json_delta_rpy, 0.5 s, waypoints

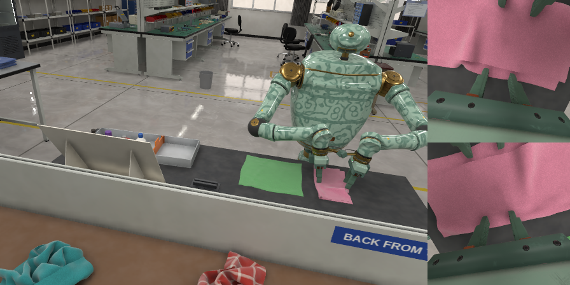R 404 -91 815, 3 17 -98, 98 -18 0, 40. L 429 28 814, -2 -17 -98, -99 17 -1, 39. Base. Camera 1579 -525 1531, -89 -3 -45, -7 99 7

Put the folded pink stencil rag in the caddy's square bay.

{"right": {"position": {"x": 0.2, "y": 0.0, "z": -8.4}, "rotation": {"roll": 0.0, "pitch": -0.1, "yaw": 0.0}, "grip": 0.12}, "left": {"position": {"x": -0.3, "y": 0.0, "z": -4.4}, "rotation": {"roll": 0.4, "pitch": 0.3, "yaw": 0.0}, "grip": 0.14}, "base": {"forward": 0.1, "left": 0.0, "turn_left": 0.0}}
